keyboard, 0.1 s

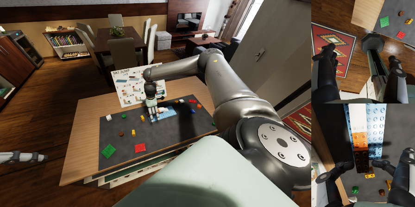R -33 619 483, -1 100 -1, 34 0 -94, 38, tips 0 -29 129, 23 97 134, 0 27 130, -23 97 134. L -371 302 35, 1 100 0, 84 -1 54, 126, tips 0 76 145, 23 -74 147, 0 -74 147, -23 -74 147. Base. Head -33 48. Camera 686, 0 74 67, 100 0 0

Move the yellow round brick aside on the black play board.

R> d1 r9 w1 z4 thumb 0 -4 0 middle 0 2 0
